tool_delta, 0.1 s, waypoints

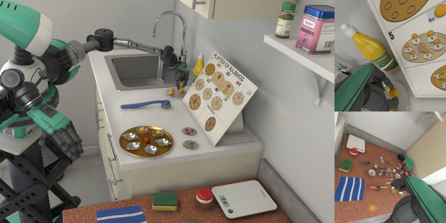R -264 564 760, 0 100 0, 96 0 -28, 96, tips 15 -12 123, 21 106 124, 4 106 125, -13 107 122, -28 104 102. L 120 747 1583, 0 100 1, -73 1 -69, 12, tips 15 -26 125, 15 -63 126, 6 -43 73, -10 -41 64, -21 -39 58. Base. Camera 813, 3 50 87, 100 -6 0

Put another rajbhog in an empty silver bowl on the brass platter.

R500501500t500500500 L538588482500500500497t500498500i500502500m500500500r500500500l500500501 B500500500
